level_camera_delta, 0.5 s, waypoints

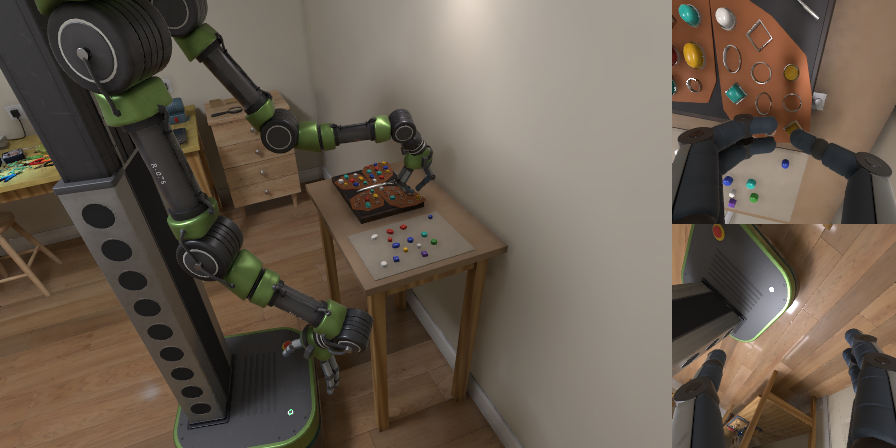R -149 874 607, -30 95 5, 80 28 -53, 126, tips 0 -75 146, 12 74 147, -12 74 147. L 187 672 1093, -11 99 -4, 93 12 36, 12, tips 0 15 128, 12 -15 130, -12 -15 130. Base. Camera 1505, -5 58 81, 100 9 0

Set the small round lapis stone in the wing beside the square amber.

R500500500501499499500 L539528412504515488503t500501501i500499501m500499501 B500500500
